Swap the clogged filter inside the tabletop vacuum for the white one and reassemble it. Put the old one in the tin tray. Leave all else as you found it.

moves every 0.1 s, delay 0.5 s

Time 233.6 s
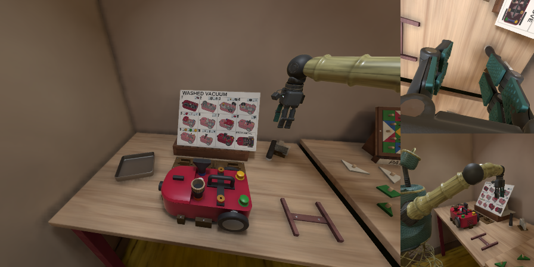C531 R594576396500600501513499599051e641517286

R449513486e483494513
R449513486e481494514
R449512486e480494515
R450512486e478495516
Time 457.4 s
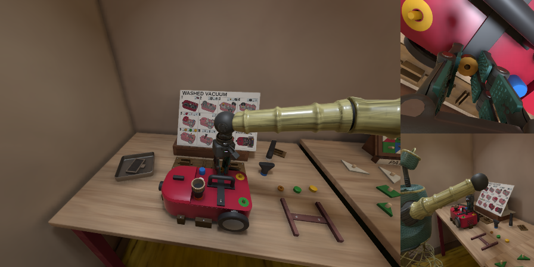C531 R524619367501600500401501490024e626531310

R499500500501553501500e488478493
R499500500501553501500
R499500500501553501500e486477492
R500500500501553500500
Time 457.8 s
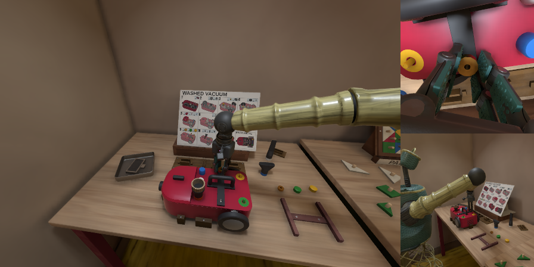C531 R525619367501600499423501564024e622523308

R500500500501553500500e482475491
R500500500501552500500
R500500500501553500500e476473491
R500499500501553500500e474473490
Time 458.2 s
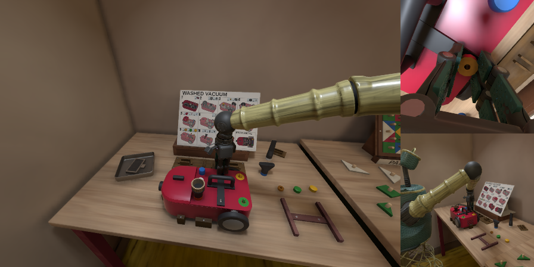C531 R524619367500600499493501600024e616513306

R500499500501553499500e471473490
R500499500501553499500
R500499500501553499500
R501499500501553499500e461474488
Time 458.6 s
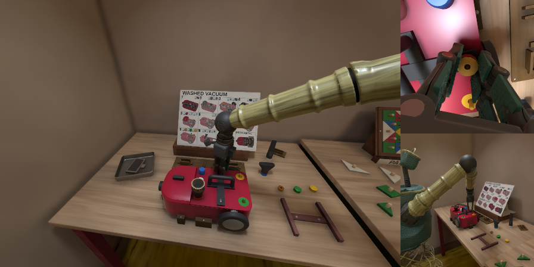C531 R524619367499600499568502574024e607503303

R501499500501552499500
R501499501501546499500
R501499501501540499500e466484491
R500499500501535499500
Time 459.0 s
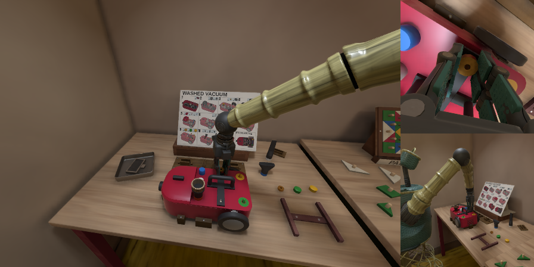C531 R524619367499600499600501492024e591489298

R501499500500533499500
R501499500500534500500
R501499500501535499500e468490491
R501499500501536499500
